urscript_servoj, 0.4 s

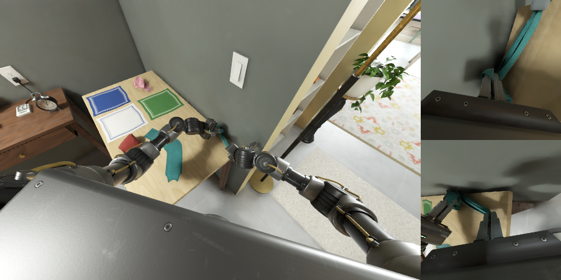R joints 40 16 -74 95 -23 -61 129, 537 10 815, 58 29 -76, -26 -82 -51, 4. L joints 30 18 -29 75 -43 -25 -50, 647 104 827, 53 -58 -61, -54 32 -78, 4. Torso joints 803. Base. Head 15 55. Camera 121 20 1488, 55 15 -82, 26 -97 0
servoj([0.6923, 0.2851, -1.2875, 1.6496, -0.3989, -1.0623, 2.2435]) # right
rq_move(247) # right
servoj([0.5203, 0.3101, -0.5068, 1.3028, -0.7535, -0.4326, -0.8687]) # left
rq_move(246) # left
set_torso([0.803])
set_base([0.000, 0.000, 0.0000])
set_head([0.2632, 0.9608])

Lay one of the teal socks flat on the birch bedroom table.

servoj([0.6918, 0.1723, -1.1752, 1.5545, -0.7254, -1.1323, 2.2268]) # right
rq_move(255) # right
servoj([0.5393, 0.3232, -0.5013, 1.2742, -0.7805, -0.3991, -0.8703]) # left
rq_move(255) # left
set_base([0.000, 0.000, -0.0001])
set_head([0.2650, 0.9619])
